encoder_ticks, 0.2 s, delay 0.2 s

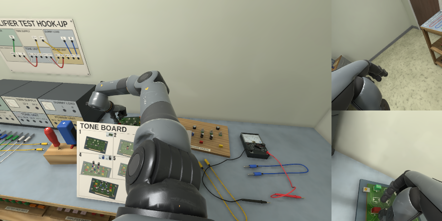R joints 38 92 -63 60 -112 71 -82, 420 -726 57, -2 -1 -100, -34 -94 2, 5, tips 16 32 123, 25 62 125, 6 44 75, -13 40 67. L joints 55 74 -22 121 72 -96 51, 556 242 384, 0 0 -100, -100 0 0, 96, tips 17 13 122, 29 -106 123, 6 -107 125, -18 -107 121. Torso joints 687. Base. Head -83 35. Camera 61 -87 608, 10 -81 -58, -99 -12 0
2479,3094,1333,2726,777,2861,1114,5,16,32,123,25,62,125,6,44,75,-13,40,67,2675,2890,1801,3427,2869,960,2631,96,17,13,122,29,-106,123,6,-107,125,-18,-107,121,687,0,0,2048,1103,2451

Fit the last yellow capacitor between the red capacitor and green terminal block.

2424,3185,1325,2840,831,2890,1235,4,17,32,123,24,61,125,6,44,75,-13,40,67,2674,2890,1802,3428,2869,960,2631,96,17,13,122,29,-106,123,6,-107,125,-18,-107,121,687,0,0,2048,1104,2452
